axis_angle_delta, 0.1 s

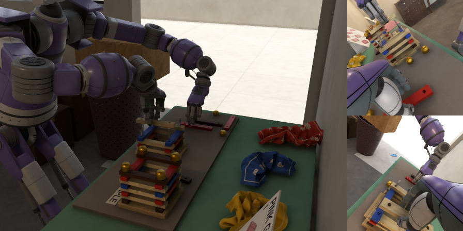R 453 -23 154, 0 0 -100, 0 100 0, 15, tips 15 31 124, 23 60 126, 6 61 125, -10 43 56. L 504 260 46, 0 0 -100, -1 100 0, 28, tips 15 -25 124, 24 -69 126, 7 -68 125, -10 -40 66. Base. Camera 922 -1007 634, -34 85 -39, 93 37 1

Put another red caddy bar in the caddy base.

right position: -0.1 0.0 -0.1; rotation: 0.24 0.69 -0.69 1.1; gripper: 0.1; thumb: 0.1 1.9 -0.6; index: -0.1 -1.1 -0.4; middle: 0.0 -0.9 -0.4; ring: 0.0 0.0 0.0
left position: 0.0 0.0 -0.2; gripper: 2.8; thumb: 0.0 0.0 0.0; index: 0.0 0.0 0.0; middle: 0.0 0.0 0.0; ring: 0.0 0.0 0.0
base: 0.0 0.0 0.0
